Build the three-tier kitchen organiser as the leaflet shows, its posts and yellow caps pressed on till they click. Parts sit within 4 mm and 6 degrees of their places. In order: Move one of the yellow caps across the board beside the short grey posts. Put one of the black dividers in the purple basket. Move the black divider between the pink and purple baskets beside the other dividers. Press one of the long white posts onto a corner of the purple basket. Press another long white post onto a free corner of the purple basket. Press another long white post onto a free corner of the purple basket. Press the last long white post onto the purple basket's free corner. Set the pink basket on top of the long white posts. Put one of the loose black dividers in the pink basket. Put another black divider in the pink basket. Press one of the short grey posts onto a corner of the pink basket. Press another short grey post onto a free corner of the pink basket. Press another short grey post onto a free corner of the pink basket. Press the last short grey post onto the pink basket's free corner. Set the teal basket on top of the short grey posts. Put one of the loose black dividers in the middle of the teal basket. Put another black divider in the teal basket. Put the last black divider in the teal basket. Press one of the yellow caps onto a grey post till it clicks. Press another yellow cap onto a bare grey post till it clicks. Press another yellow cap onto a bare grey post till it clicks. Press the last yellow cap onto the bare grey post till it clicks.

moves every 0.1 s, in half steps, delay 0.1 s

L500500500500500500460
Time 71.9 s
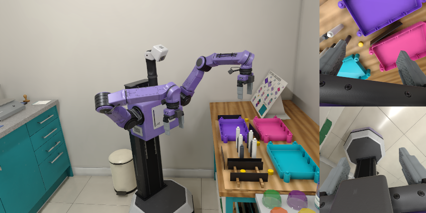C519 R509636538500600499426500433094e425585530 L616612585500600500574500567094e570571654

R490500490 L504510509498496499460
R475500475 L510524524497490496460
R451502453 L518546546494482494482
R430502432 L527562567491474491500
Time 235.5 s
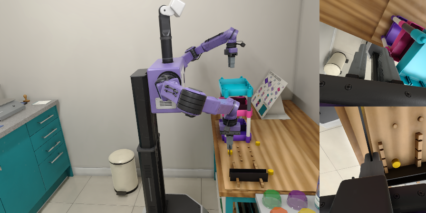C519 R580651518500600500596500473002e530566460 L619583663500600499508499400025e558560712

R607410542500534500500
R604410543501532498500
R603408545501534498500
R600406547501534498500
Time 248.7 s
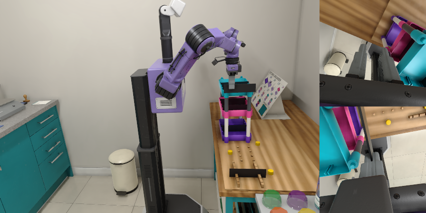C519 R590587564500600499485499401002e540515501 L619584663500600500508500400025e558560712

R518422619e522478603
R519448620e528490604
R515506602
R511560572
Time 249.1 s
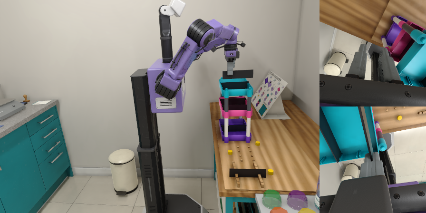C519 R593574584499600499485499401002e545513518 L619583663500600500508500400025e558560712

R507584538
R504576514
R502548501
hold
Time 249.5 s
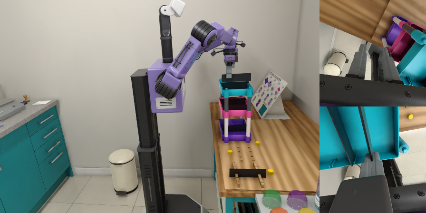C519 R594586591499600499485499401002e549515523 L619584663500600499508499400025e558560712

hold
hold
hold
hold
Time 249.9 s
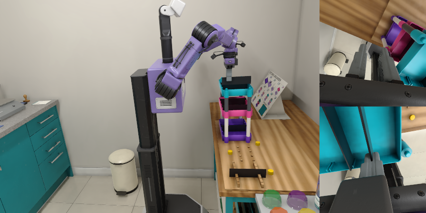C519 R594588591500600500485499401002e549515522 L619584663500600499508499400025e558560712

R499508497
R498516499e509508496
R497524501
R499526502
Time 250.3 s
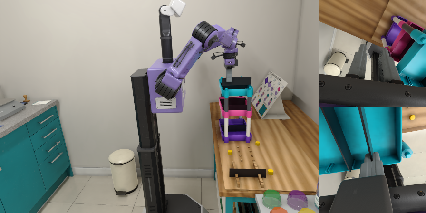C519 R594589591500600500485499401002e549516522 L619583663500600499508499400025e558560712

R500534500
R500542500
R500546500
R500542500
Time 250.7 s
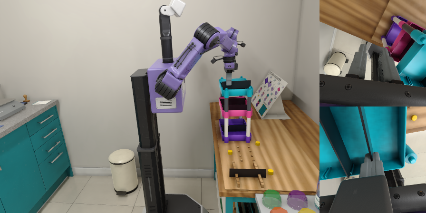C519 R594596591499600499485499401002e551518523 L619584663500600499508499400025e558560712

R500528500
hold
hold
hold
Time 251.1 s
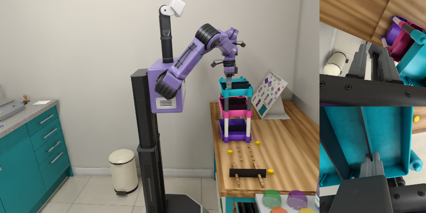C519 R594600591500600500485500401002e552518523 L619584663500600499508499400025e558560712

R501500498500500500516
hold
hold
hold
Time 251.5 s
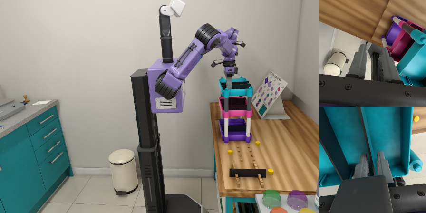C519 R594600591500600500485500401018e552518523 L619584663500600499508499400025e558560712

R498496499
R498474499
R497446496500500500506e485488490
R497412485e474480477
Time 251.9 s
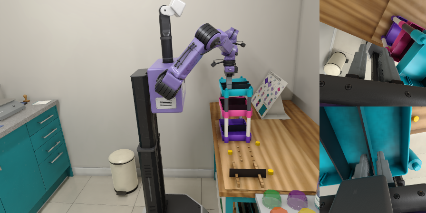C519 R594596591500600500485500401021e551517523 L619584663500600499508499400025e558560712

R493398462
R488420425
R481460392e453488406
R477504369e456504388
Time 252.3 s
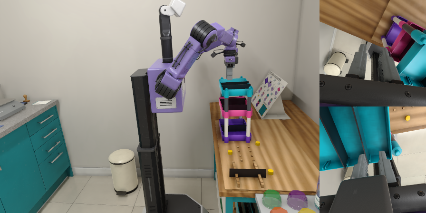C519 R592583582500600500485500401024e545514514 L619584664500600499508499400025e558560712

R478532361e459516382
R479546359e455524385
R479552362e454532388
R479552363500502500500e449540393
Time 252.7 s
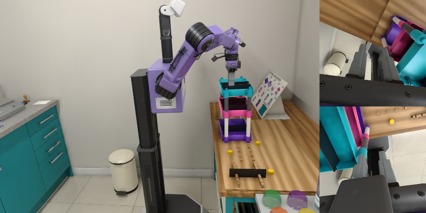C519 R589589559500600500485500401024e537517494 L619584663500600499508499400025e558560712

R476552364e444548394
R476552364e439556399
R477552362e436564404
R477554362e431574408
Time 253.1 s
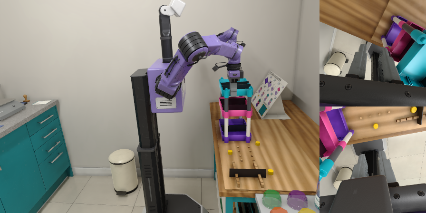C519 R586597537501600501484501401024e528526477 L619584663500600499508499400025e558560712

R477552362e428582415
R477554362e425592421
R478556365e426612426
R477566369e429628434
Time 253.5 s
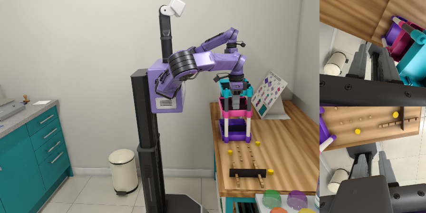C519 R583604517501600501484501401024e518536466 L619583663500600499508499400025e558560712

R479576375e431636447
R481594388
R484608403
R486624424
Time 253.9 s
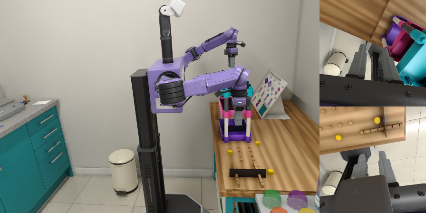C519 R579618496501600501484501401024e505562456 L619583663500600499508499400025e558561712

R489634444
R494642465
R497646480
R498644492
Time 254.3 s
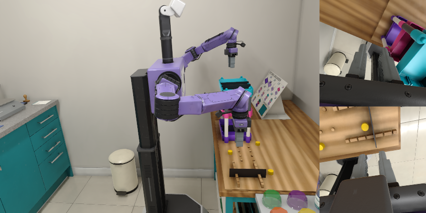C519 R578640488500600501484501401024e502570455 L618583663500600499508499400025e558561712

R497636496
R498612499
R498584499
R500550500
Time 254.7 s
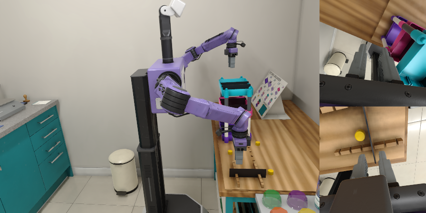C519 R578660488500600500484500401024e511565456 L619584663500600499508499400025e558561712

hold
hold
hold
hold
R500518500
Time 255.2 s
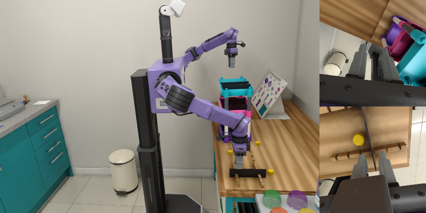C519 R578663488500600500484500401024e513564456 L619583663500600499508499400025e558561712

R500536500
R500550500
R500548500
R500534500
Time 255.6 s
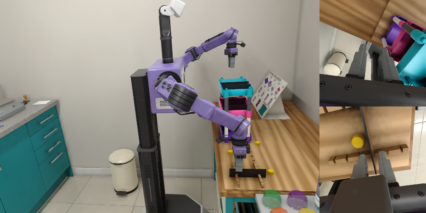C519 R578668488500600500484500401024e518564457 L619583663500600499508499400025e558561712

hold
hold
R500500500500500500476
hold
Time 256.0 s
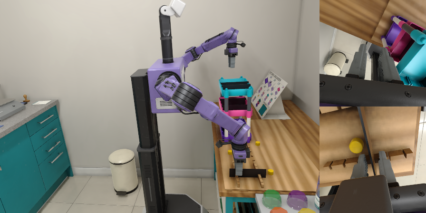C519 R578672488500600500485500401024e520564457 L619584663500600499508499400025e558561712

hold
hold
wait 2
Re496506498
Re485522494
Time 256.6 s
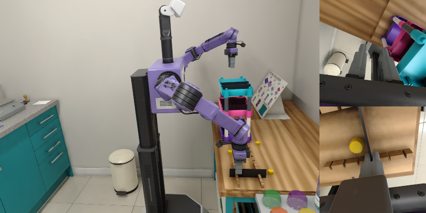C519 R578671488500600500485500401002e520564458 L619583663500600499508499400025e558561712

Re477532492
Re471540491
R500494500
R500472500e468522492
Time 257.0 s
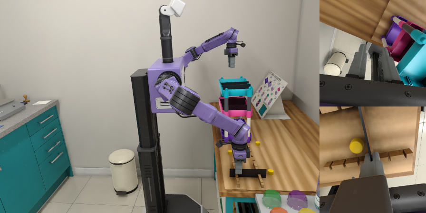C519 R578671488500600500485500401002e516569456 L619584663500600499508499400025e558561712

R500444500
R499408502
R499382502
R499364502
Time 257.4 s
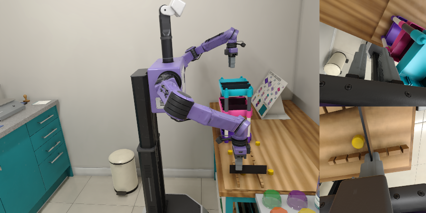C519 R578662488500600500484500401002e508571455 L619584663500600499508499400025e558560712

R500358500
R500356500
R502356501
R501356507
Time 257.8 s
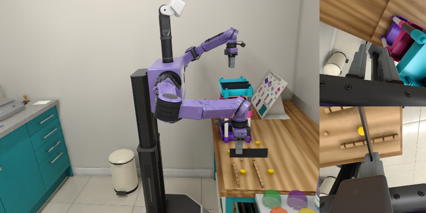C519 R578639488501600500484500401002e501572455 L619584663500600499508499400025e558560712

R501356514
R504360530
R508366548
R511380572
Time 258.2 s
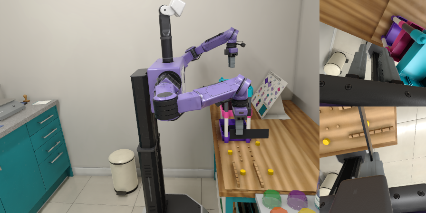C519 R578616490501600500484500401002e503567455 L619583663500600499508499400025e558560712

R513396593
R516416613
R518434626e578408533
R521450634
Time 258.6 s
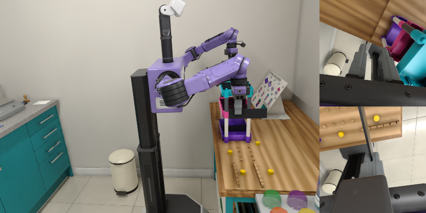C519 R580599505500600499484499401002e514552459 L619583663500600500508500400025e558560712

R521462638
R522468639
R521470641e585422573
R521470641e585430582
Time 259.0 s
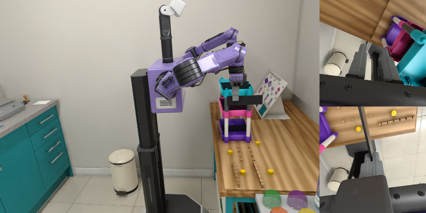C519 R584593527500600499484499401002e528538469 L619583663500600500508500400025e558560712

R521470641e581438589
R523470642e576444598
R523472642e571450604
R523472642e565456610
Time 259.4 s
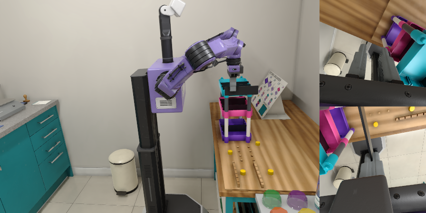C519 R587588550500600499484499401002e541528484 L619584663500600500508500400025e558561712

R521470641e559462614
R521470641e554468618
R521470641e548476621
R521470641e541482627
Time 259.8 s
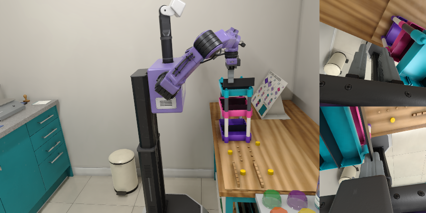C519 R591583573500600499484499401002e550522503 L619584663500600500508500400025e558560712

R524470640e534490630
R523470642501498498500e528498633
R523472642e523508638
R521478641e521522638
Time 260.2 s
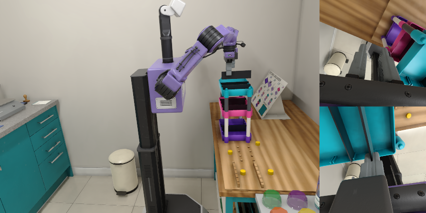C519 R594578595499600499485499401002e555521525 L619583663500600500508500400025e558560712

R521492637e518536635
R519526615e520546613
R515560590e527556581
R512574554e531554539
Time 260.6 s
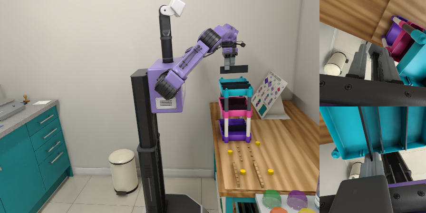C519 R597578617499600499485499401002e558527544 L619584664500600499508499400025e558560712

R507564524
R506540506
hold
hold
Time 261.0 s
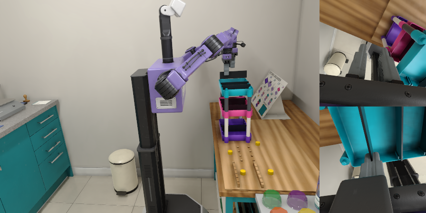C519 R599587622500600500485500401002e562532546 L619584663500600499508499400025e558560712

hold
R499500502
R500500500
R500504500
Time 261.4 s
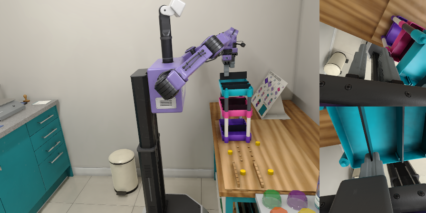C519 R599588622500600500485500401002e562532546 L619584663500600499508499400025e558560712

R500512500
R500520500
R500524500
R500530500
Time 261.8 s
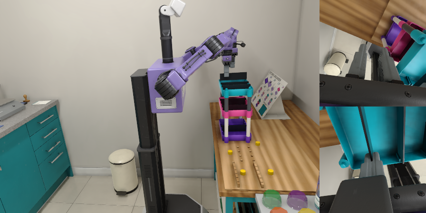C519 R599590622500600500485500401002e562533546 L619583663500600499508499400025e558560712

R500538500
R498544499e512518495
R500546500
R500534500
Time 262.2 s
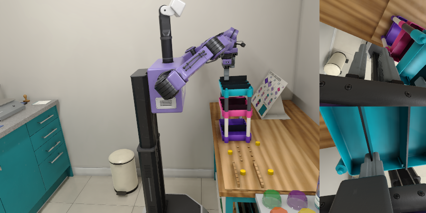C519 R599596622500600500485500401002e564535546 L619583663500600499508499400025e558561712

R500520500
hold
hold
hold
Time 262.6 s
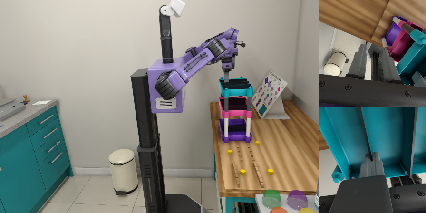C519 R599599622500600500485500401002e564536545 L619583663500600499508499400025e558561712

hold
hold
hold
hold
